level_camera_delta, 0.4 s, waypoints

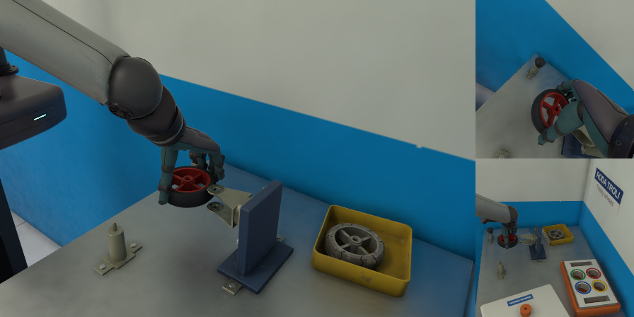R -74 360 555, 0 100 0, 58 0 81, 95, tips 15 -11 123, 22 99 125, 4 99 125, -12 95 122, -27 91 109. Base. Camera 1286, 2 48 88, 100 -5 0

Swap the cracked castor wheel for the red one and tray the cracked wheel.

R510500494500500500485t499534504i499481502m500484500r500497500l500500500 B500500500
